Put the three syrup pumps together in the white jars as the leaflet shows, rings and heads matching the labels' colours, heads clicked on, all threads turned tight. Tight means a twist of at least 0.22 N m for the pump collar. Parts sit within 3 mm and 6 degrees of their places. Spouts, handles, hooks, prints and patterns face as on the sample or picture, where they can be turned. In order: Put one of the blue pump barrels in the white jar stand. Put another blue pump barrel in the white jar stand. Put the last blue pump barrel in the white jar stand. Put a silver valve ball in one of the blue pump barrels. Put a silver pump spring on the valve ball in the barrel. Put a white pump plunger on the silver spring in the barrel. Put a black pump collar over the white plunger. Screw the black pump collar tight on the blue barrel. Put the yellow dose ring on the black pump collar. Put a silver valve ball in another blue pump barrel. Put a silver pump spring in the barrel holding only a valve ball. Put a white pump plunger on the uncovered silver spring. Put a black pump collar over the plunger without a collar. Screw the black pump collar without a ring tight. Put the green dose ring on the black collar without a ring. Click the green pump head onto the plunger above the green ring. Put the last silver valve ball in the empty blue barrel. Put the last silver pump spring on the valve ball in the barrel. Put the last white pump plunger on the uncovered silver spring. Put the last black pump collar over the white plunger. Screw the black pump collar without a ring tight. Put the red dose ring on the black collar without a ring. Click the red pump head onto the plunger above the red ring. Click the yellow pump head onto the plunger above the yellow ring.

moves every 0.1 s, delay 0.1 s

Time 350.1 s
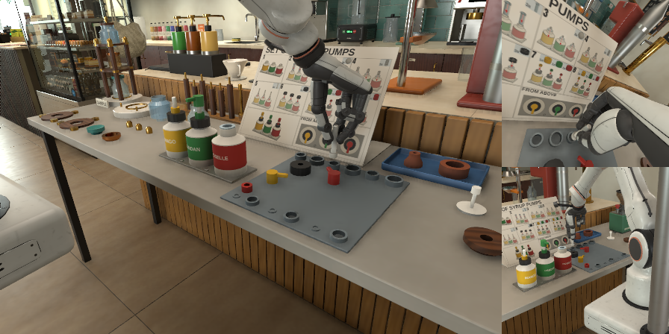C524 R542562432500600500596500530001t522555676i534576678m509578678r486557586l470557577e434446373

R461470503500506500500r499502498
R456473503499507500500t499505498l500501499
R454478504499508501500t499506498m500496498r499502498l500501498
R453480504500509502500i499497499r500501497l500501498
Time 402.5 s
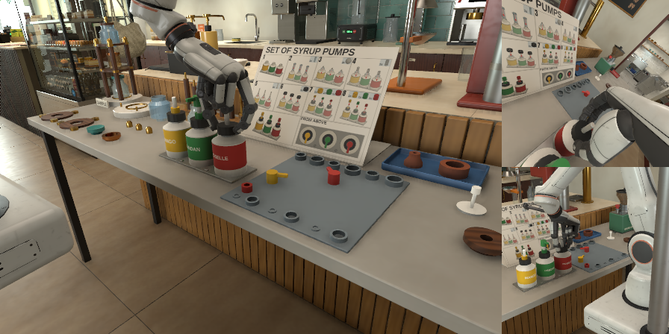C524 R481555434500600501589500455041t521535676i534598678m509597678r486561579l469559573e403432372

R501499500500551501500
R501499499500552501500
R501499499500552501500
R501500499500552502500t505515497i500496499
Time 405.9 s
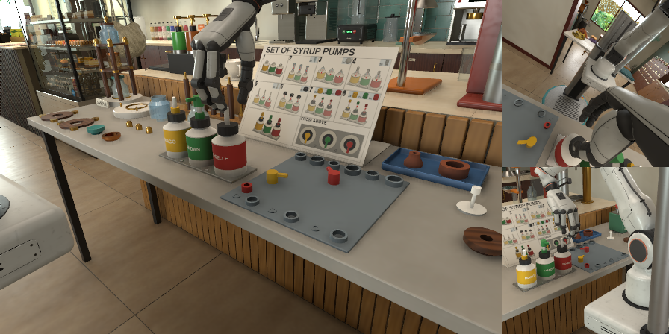C524 R484539427501600500424501435042t521534676i534598678m509597678r486557594l470556585e431450386

R503510484499468500500t500504500i500498500
R503510486499468500500t500504499i500497499m500497499r500500499l500500499
R503510487499467500500t500499500i500499500m500499500r499500500
R503510488499468500500t500501500m500499500l501500500
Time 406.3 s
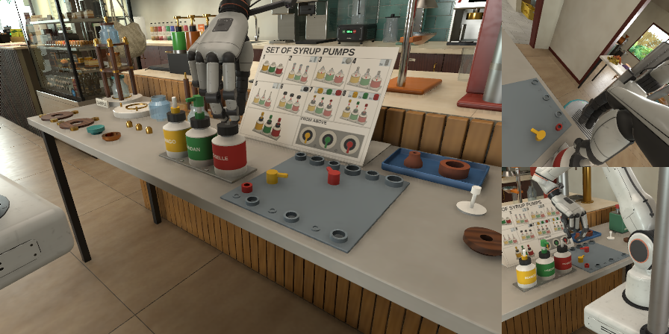C524 R487545420500600501469501405031t521540676i534592678m509592677r486557593l470556584e425445384

R503510489499468499500t500506499i499497499m500498499r500500498l501500498
R502510490500468499500t500501500i500501500m500501500r500500499l501500500
R502510490500468500500r500500501l500500501
R502511491500467500500t500497501
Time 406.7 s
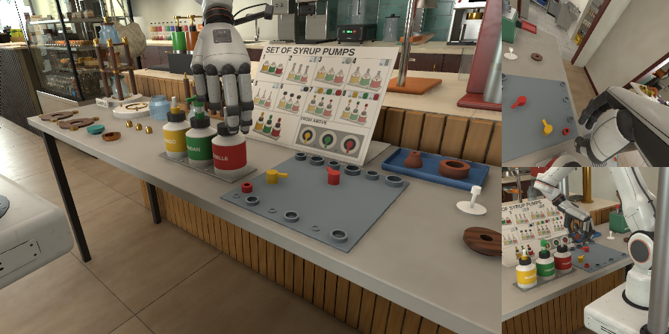C524 R488549416500600501511500401027t522542676i533591677m509591677r486557592l470556583e417439379

R501512492500467499500
R501512491500468499500
R501513491500468499500
R502515492500468499500
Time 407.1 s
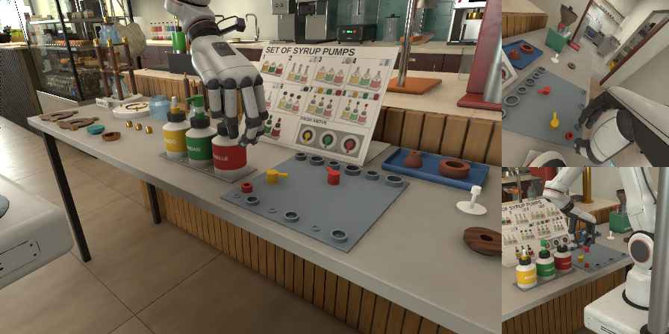C524 R490555411499600500562501421032t521539676i534593678m509593678r486557594l470556585e409433371

R502517493500468499500
R501519493500468500500
R501524492500470500500
R500526494501475499500
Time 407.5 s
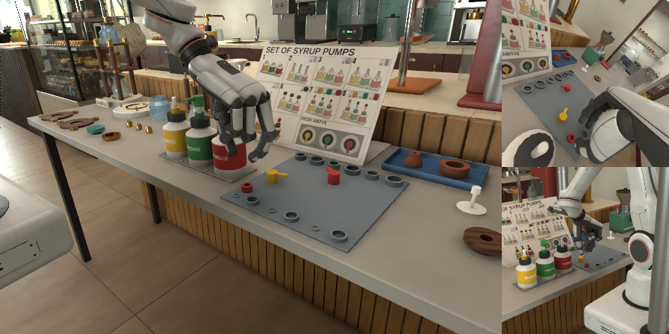C524 R491563409499600499591501459032t521539676i534593678m509593678r486557594l470556585e404430364

R499525496501485499500
R498519498501493499500
hold
R499502499
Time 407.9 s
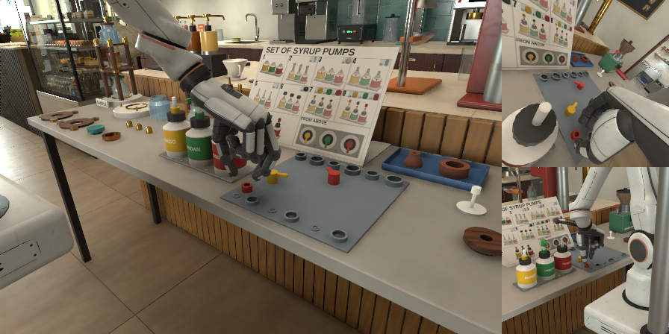C524 R491573407499600500598501479032t521539676i534593678m509593678r486557594l470556585e406431364

hold
hold
R500507500
R500514500
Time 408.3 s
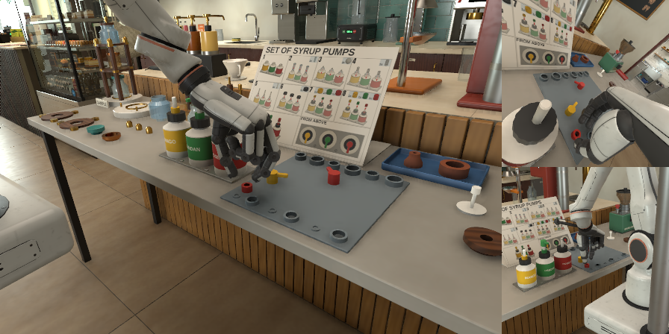C524 R491573407500600500598500478032t521539676i534593678m509593678r486557594l470556585e406431364

R500516500
R500514500
R500508500
hold
